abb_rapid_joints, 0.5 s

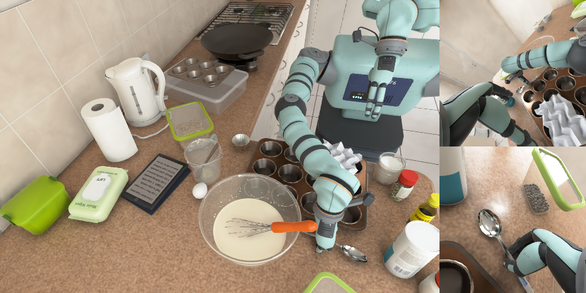R joints 102 30 -71 43 114 -100 65, 671 -104 916, -43 0 -90, 90 0 -43, 4, tips 13 33 103, 18 48 104, 4 50 104. L joints 159 41 -93 102 137 -95 120, 402 -58 1162, 0 0 -100, -100 0 0, 81, tips 13 10 103, 18 -89 104, 3 -90 105. Torso joints 169. Camera 1049 -188 1589, -65 -30 -70, -35 93 -9
T_ROB_R: MoveAbsJ [101.8,30.1,-71.3,43.1,113.9,-100.2,65.4], vmax, fine, tool0;
T_ROB_R: g_MoveTo 4.1;
T_ROB_R: Set_thumb [13.0,32.6,102.9];
T_ROB_R: Set_index [17.6,48.3,104.4];
T_ROB_R: Set_middle [3.5,50.3,104.3];
T_ROB_L: MoveAbsJ [158.6,40.5,-93.2,102.1,137.3,-95.3,120.3], vmax, fine, tool0;
T_ROB_L: g_MoveTo 80.6;
T_ROB_L: Set_thumb [12.7,10.3,103.3];
T_ROB_L: Set_index [17.8,-89.0,104.3];
T_ROB_L: Set_middle [3.4,-89.5,105.3];
Set_torso [168.6];

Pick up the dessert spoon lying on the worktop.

T_ROB_R: MoveAbsJ [100.2,36.9,-72.5,58.5,105.5,-92.4,71.1], vmax, fine, tool0;
T_ROB_R: g_MoveTo 20.8;
T_ROB_R: Set_thumb [12.9,22.8,104.0];
T_ROB_R: Set_index [17.6,56.2,105.5];
T_ROB_R: Set_middle [3.5,56.1,105.3];
